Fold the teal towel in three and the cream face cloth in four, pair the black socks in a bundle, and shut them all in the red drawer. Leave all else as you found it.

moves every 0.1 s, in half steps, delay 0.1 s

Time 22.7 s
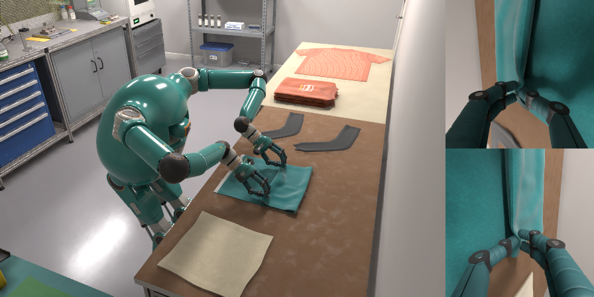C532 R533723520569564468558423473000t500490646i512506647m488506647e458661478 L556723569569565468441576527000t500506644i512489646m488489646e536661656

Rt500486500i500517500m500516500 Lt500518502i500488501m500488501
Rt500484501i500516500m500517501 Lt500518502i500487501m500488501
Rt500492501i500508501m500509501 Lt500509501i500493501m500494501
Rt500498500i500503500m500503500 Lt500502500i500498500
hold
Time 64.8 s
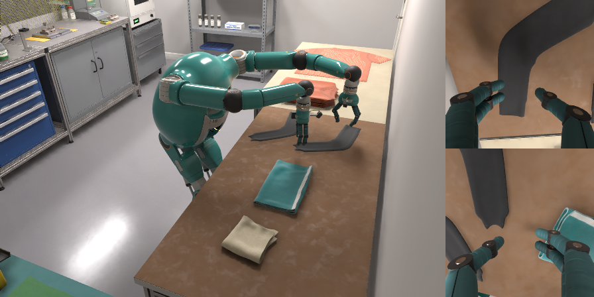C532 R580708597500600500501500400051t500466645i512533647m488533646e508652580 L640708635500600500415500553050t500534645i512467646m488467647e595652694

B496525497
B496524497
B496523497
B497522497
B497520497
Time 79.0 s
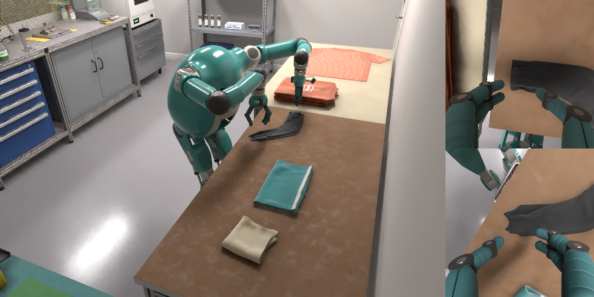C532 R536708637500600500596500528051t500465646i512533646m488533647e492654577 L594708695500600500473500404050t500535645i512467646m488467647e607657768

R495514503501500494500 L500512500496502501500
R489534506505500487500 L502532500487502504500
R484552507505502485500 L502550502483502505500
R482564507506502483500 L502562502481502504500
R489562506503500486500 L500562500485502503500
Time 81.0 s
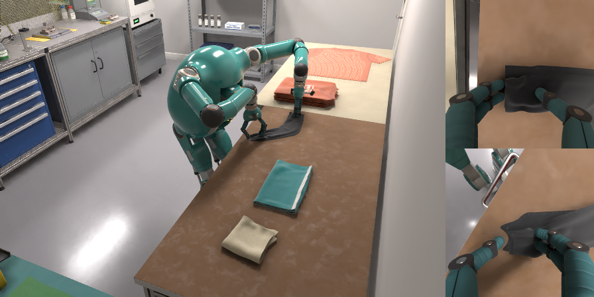C532 R533726639513599504595486527050t500466645i512533646m488533647e485667574 L595726695496599487472487405051t500535645i512467646m488467646e603659776

hold
Rt500505500i500495500m500495500 Lt500495500i500505500m500504500
R504502501 L498504498m500505500
R506502501t500505500i500495500m500495500 L499504494t500495500
R506502501t500505500i500495500m500495500 L497504493t500495500i500505500m500505500
R506502501t500505500i500495500m500495500 L497504493t500495500m500504500
R506502501t500505500i500495500m500495500 L497504493t500495500i500504500m500504500
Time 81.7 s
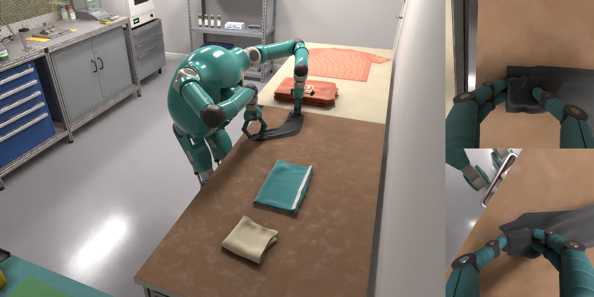C532 R534726640513599504595486527039t500471645i512527646m488527647e485667575 L595727694496599487472486405040t500529645i512472646m488472646e604660776

R506502501t500505500i500495500m500495500 L499504494t500495500i500504500m500504500
R506502501t500505500i500495500m500495500 L499504496t500495500i500504500m500504500
R506504501t500505500i500495500m500495500 L499506496t500495500i500504500m500504500
R506504501t500505500i500495500m500495500 L497504493t500495500i500504500m500504500
R506504501t500504500i500495500m500495500 L497504493t500495500
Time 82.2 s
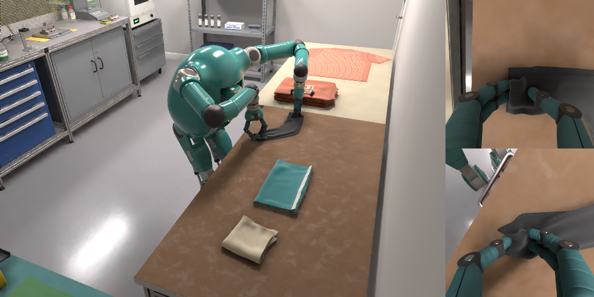C532 R535727640513599504595486527025t500479645i512520646m488520647e486667575 L594727693496599487472486405027t500521645i512478646m488477646e604662775

R506504501t500504500i500495500m500495500 L499504494t500495500i500503501m500503501
R506504501t500504500i500495500m500495500 L499506494t500495500i500503501m500503501
R506504501t500504500i500495500m500495500 L499506494t500495500i500503501m500503501
R506504501t500504500i500495500m500495500 L499504494t500495500i500504500m500504500
R506504501t500504500i500495500m500495500 L497504493t500495500i500504500m500504500
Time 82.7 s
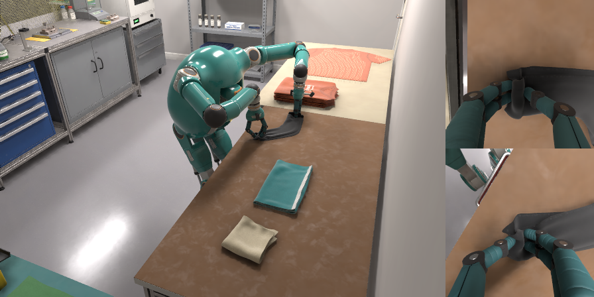C532 R536727640513599504595486527012t500485645i512514647m488514647e488668576 L594727692496599487472486405014t500514645i512483646m488482646e605663773

R504504501t500504501i500495500m500494500 Lt500495500i500505500m500504500
R504504501t500504500i500495500m500494500 L499504496t500495500m500504500
R504504501t500505500i500495500m500494500 L499506494t500495500i500505500m500504500
R504506501t500506500i500494500m500493500 L499506494t500494500i500505500m500505500
R504506501t500506499m500493499 L499506496t500499500i500506500m500505500
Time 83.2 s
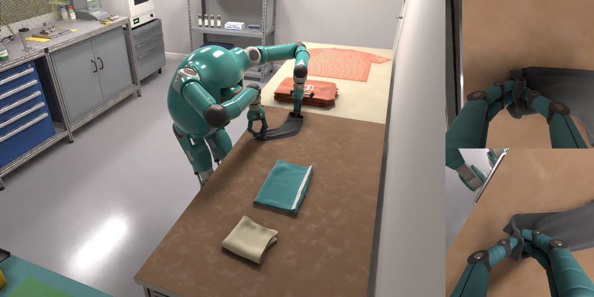C532 R538727641514599504595486527002t500489646i512508647m488508647e489668576 L593727690496599486472486405005t500509646i512487647m488486647e605665772

Rt500502499i500494500m500498499 L498506498t500500499i500507499m500506499
R502506500t500505498i500497499m500496498 Li500508499m500507499
Rt500514494i500491496m500489495 L500506498i500508499m500507499
Rt500522489i500486492m500483492 L500504498i500507499m500507499
Rt500526486i500482490m500480490 Li500505499m500507499
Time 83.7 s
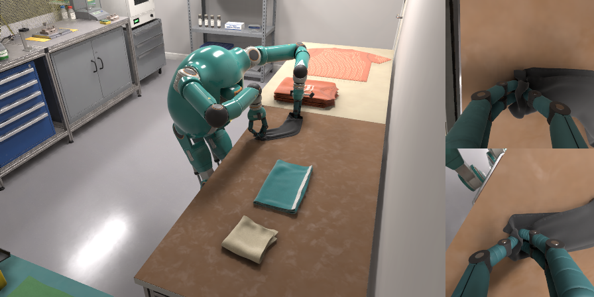C532 R538727641514599504595486527000t500489647i512506647m488506647e489668577 L593727690496599486472486405004t500511647i512491648m488490648e606665771

Lt500497499i500502499m500507499
Lt500496498i500504498m500503498
Lt500487494i500511495m500509495
Lt500479489i500517492m500515492
L500504500t500475486i500520490m500519490
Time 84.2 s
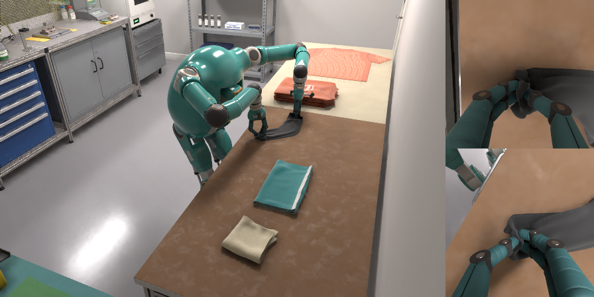C532 R538727641514599504595486527000t500491646i512505647m488505647e489668577 L593727690496599486472486405002t500511646i512493647m488493647e606665771

R498504498 Lm500518491
Lt500476487
L500504500
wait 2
R516488503502494500500 L500502502493500503500
R534468505502486498500 L502500502485500505500
R551450508503480496500 L501496504478500506500
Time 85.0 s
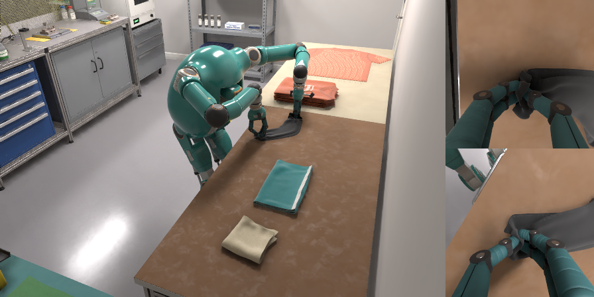C532 R539726641513599505595486529000t500491646i512505647m488505647e490667577 L593727689495599484472484405000t500510645i512493647m488494646e605664772

R561442512503476496500 L501492504476500507500
R564440515503472495500 L500492502474498509500
R566442517503470495500 L500492502474498509500
R571454524503470495500 L502492502478500508500
R573472533503468495500 L502494500483500505500
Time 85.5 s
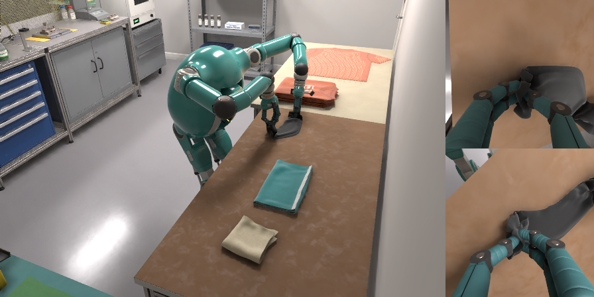C532 R556711645516598510585481549000t500491646i512505647m488504647e499660581 L593725690489592463475462411000t500510645i512494647m488494646e598651783

R573490541505466495500 L502496500489500502500
R572504545505466495500 L500498500496500501500
R566520546503470495500
R556530544503476496500
R543540537503484496500
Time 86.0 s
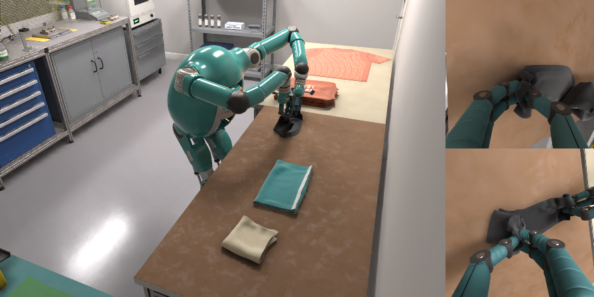C532 R575709656515597519566476571000t500491646i512505647m488504647e513661593 L593724690487589456475454415000t500510646i512494647m488494646e595645785

R531548531500492498500e523520529
R520548524
R515536517500500498500
R506522509
hold
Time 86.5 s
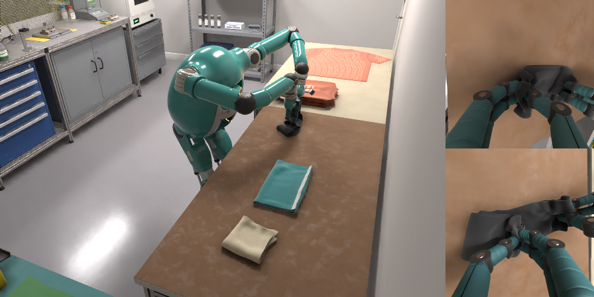C532 R583720664515597521560475576000t500491646i512505647m488504647e519667602 L593724690487589456475454415000t500510646i512494647m488494646e595645785

hold
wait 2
Rt500521488i500485492m500485491
R502500500t500507495i500498497m500498497
Rt500491498i500513499m500513499
Rt500485500i500517500m500518500
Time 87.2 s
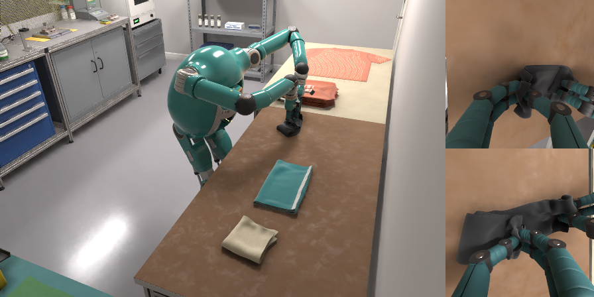C532 R583721664515597521560474576000t500491645i512507646m488506646e519668602 L593724690487589456475454415000t500510646i512494647m488494646e595645785

Rt500483501i500518501m500519501
Rt500491501i500510501m500511501
Ri500503500m500503500
hold
Rt500501500
hold
R500498500
hold
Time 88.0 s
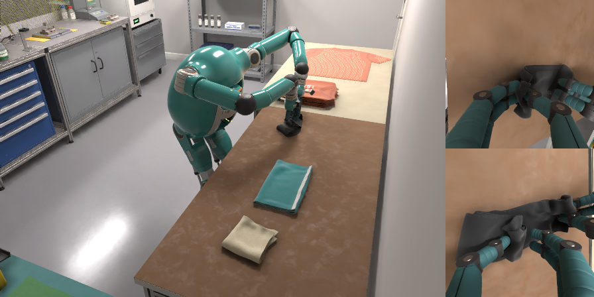C532 R583721664515597521560474576031t500476646i512523646m488523647e519667602 L593724690487589456475454415000t500510646i512494647m488494646e595645785

hold
hold
R502492502
R505480507
R505464507
R502448502498500498500
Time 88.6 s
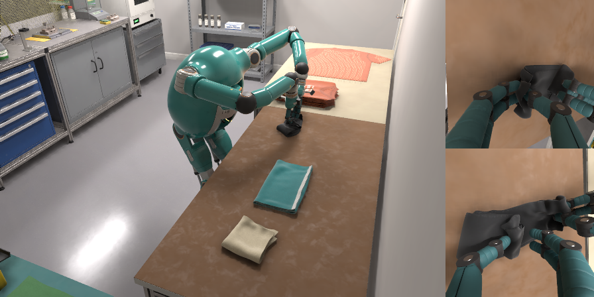C532 R584718665515597521560474576030t500476646i512523646m488523647e520666603 L593724690487589456475454415000t500510646i512494647m488494646e595645785

R494436491 L499496496
R483432474498498502500 L496488489504500499500
R473442452 L492474478509500498500
R463460429497500504500e460472453 L490460467513500496500
R458474416495500505500 L488450459517500495500
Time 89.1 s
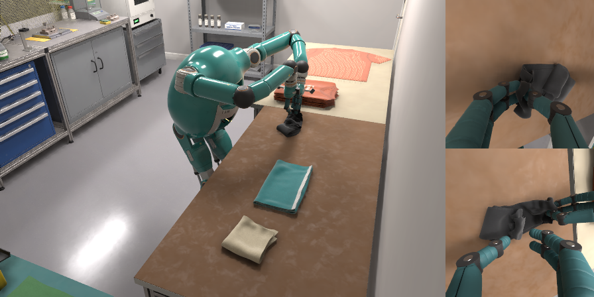C532 R580702658515597519559476577030t500476646i512523646m488523647e517658599 L592720687488591459475458413000t500510645i512494647m488494646e597649784

R457478412493500505500 L487446454518500493500
R456482414494500507500 L483454454518504493500
R456484416494500507500 L479462453518512493500
R456488414493500507500 L474472448520520492500
R458492416493500507500 L471484443520530490500
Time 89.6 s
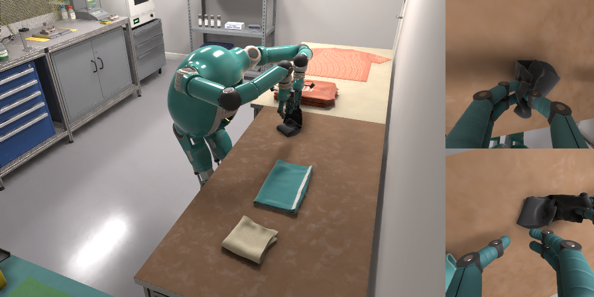C532 R568697634511599514560483578030t500476646i512523646m488523647e503654585 L588708674492596475468473409000t500510645i512494647m488494646e609664763

R459496420493500507500e451484470 L466498438518536489500
R462498427493500507500 L462510437518538489500
R471498443493500505500 L464524446516530489500
R482500466 L472536458514518491500e493498421
R493500484498500502500 L479542471511508494500e494490448
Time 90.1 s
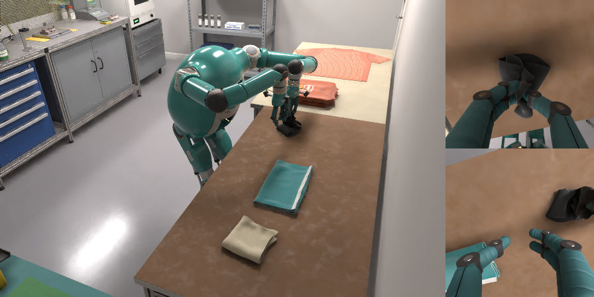C532 R558696615506600507561491579030t500476646i512523646m488523647e491651577 L579711659496600494441493419000t500510645i512493647m488494646e613671729

L486540479507504493500t500477488e493500462
L488530487
L495514495500500498500
hold
L500500500
